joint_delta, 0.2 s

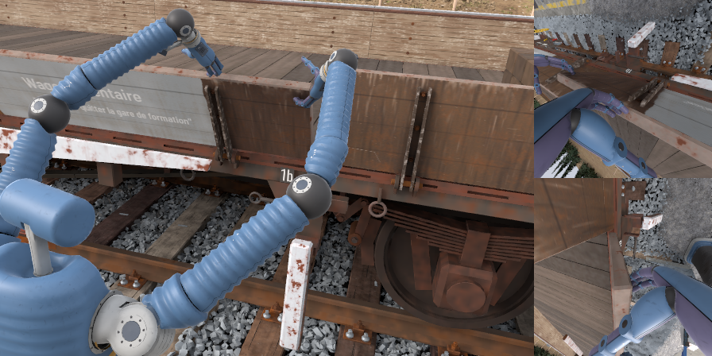R joints -40 137 67 49 144 -80 141, 838 -439 1730, 65 76 2, 4 0 -100, 116, tips 15 -27 139, 16 122 138, 4 114 141, -10 111 138. L joints 138 3 -92 48 98 -83 -71, 794 -69 1755, 82 42 -40, -12 80 59, 105, tips 15 27 139, 22 -88 146, 6 -98 143, -11 -102 139. Torso joints 422. Camera -741 -742 2069, 88 23 -41, 27 -96 5

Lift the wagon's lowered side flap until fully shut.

R494496507516483591482498t500500500i510456506m507482502r500500500 L504542478523456571757511t500500500i501478497m500488499r500492498 T501
